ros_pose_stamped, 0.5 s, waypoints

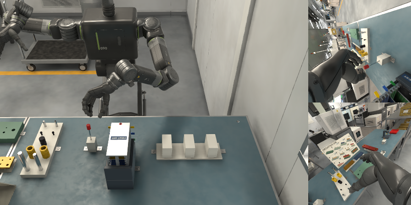R 378 -396 342, 69 36 -62, 44 -90 -2, 96, tips 15 -12 123, 21 106 124, 4 106 125, -13 107 122, -28 104 102. L 611 -21 178, 75 -22 -63, 38 91 14, 32, tips 15 -23 124, 21 -70 125, 4 -70 125, -13 -71 122, -28 -72 109. Base. Camera 1498 210 966, -77 1 -64, 2 100 -1
right_pose: {position: {x: 0.3778, y: -0.3958, z: 0.3423}, orientation: {x: -0.879, y: -0.199, z: -0.419, w: 0.108}}
right_gripper: {position: 0.0960}
right_thumb: {thumb_x: 0.0149, thumb_y: -0.0120, thumb_z: 0.1231}
right_index: {index_x: 0.0211, index_y: 0.1056, index_z: 0.1242}
right_middle: {middle_x: 0.0039, middle_y: 0.1063, middle_z: 0.1253}
right_ring: {ring_x: -0.0126, ring_y: 0.1067, ring_z: 0.1216}
right_little: {little_x: -0.0282, little_y: 0.1044, little_z: 0.1022}
left_pose: {position: {x: 0.6113, y: -0.0211, z: 0.1775}, orientation: {x: 0.207, y: 0.877, z: -0.021, w: 0.432}}
left_gripper: {position: 0.0315}
left_thumb: {thumb_x: 0.0153, thumb_y: -0.0232, thumb_z: 0.1243}
left_index: {index_x: 0.0215, index_y: -0.0695, index_z: 0.1254}
left_middle: {middle_x: 0.0039, middle_y: -0.0699, middle_z: 0.1252}
left_ring: {ring_x: -0.0129, ring_y: -0.0706, ring_z: 0.1218}
left_little: {little_x: -0.0276, little_y: -0.0724, little_z: 0.1088}
base: {forward: 0.0000, left: 0.0000, turn_left: 0.000}

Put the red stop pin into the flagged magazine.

right_pose: {position: {x: 0.3771, y: -0.3953, z: 0.3428}, orientation: {x: -0.879, y: -0.199, z: -0.420, w: 0.108}}
left_pose: {position: {x: 0.6115, y: -0.0341, z: 0.1808}, orientation: {x: 0.166, y: 0.891, z: -0.078, w: 0.415}}
left_thumb: {thumb_x: 0.0154, thumb_y: -0.0233, thumb_z: 0.1242}
left_index: {index_x: 0.0215, index_y: -0.0696, index_z: 0.1254}
left_middle: {middle_x: 0.0039, middle_y: -0.0700, middle_z: 0.1252}
left_ring: {ring_x: -0.0129, ring_y: -0.0706, ring_z: 0.1217}
left_little: {little_x: -0.0276, little_y: -0.0726, little_z: 0.1088}
